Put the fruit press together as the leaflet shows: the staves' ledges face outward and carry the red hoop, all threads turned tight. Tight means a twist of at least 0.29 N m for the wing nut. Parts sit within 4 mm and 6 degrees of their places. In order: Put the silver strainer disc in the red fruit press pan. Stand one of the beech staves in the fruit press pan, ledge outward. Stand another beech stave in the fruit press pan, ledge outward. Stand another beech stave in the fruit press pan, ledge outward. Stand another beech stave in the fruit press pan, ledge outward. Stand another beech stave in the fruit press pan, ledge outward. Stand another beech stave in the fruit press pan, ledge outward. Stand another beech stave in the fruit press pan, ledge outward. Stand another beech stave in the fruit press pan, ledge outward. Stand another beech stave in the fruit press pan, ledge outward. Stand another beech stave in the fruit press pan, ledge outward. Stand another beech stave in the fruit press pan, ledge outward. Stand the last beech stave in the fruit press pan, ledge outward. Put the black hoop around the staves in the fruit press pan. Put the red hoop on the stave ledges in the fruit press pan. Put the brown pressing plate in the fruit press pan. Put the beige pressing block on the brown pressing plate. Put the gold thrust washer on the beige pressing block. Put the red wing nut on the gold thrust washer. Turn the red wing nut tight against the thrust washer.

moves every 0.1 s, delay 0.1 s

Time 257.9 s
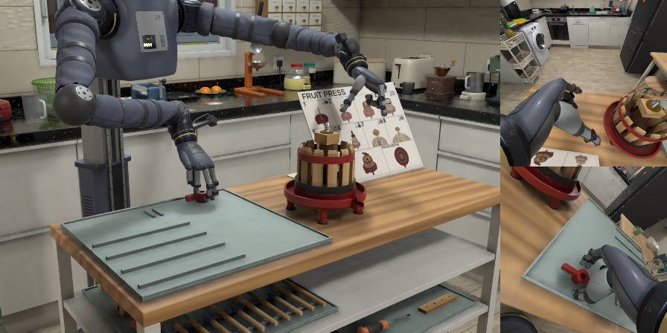C516 R469617604500600500558500419051t515514624i524580625m506580626r490540566l479540559e401553565 L577566624471582451414500551071t515512623i515397625m506456574r490460566l479461559e528521729

hold
Rt500505500i500495500m500494500
hold
Ri500495500m500494500
Rt500504500i500495500m500494500
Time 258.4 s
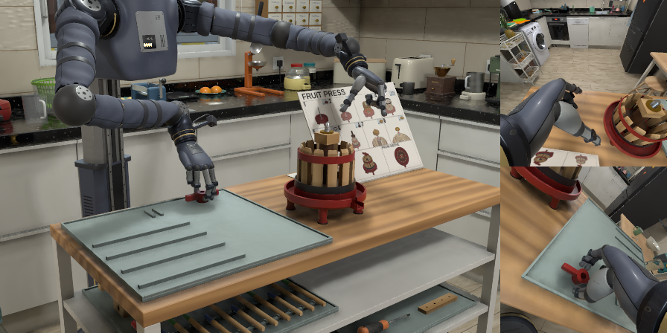C516 R468617604500600500558500419041t515518624i524575625m506574626r490540566l479540559e401553565 L577566624471582451414500551071t515512623i515397625m506456574r490460566l479461559e528521729

Ri500495500m500494500
Rt500503500i500495500m500494500
Rt500504500i500495500m500494500
Rt500504500i500495500m500494500
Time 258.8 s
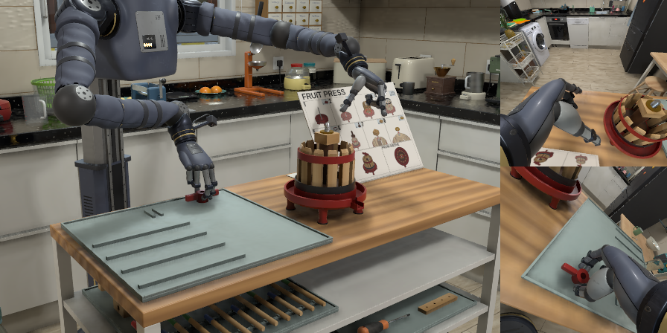C516 R468617604500600500558500419033t515521624i524570625m506568626r490540566l479540559e401553565 L577566624471582451414500551071t515512623i515397625m506456574r490460566l479461559e528521729

Rt500504500i500495500m500494499
Rt500504500i500495500m500500499
Rt500499500i500495500
Rt500504499i500498499m500496498
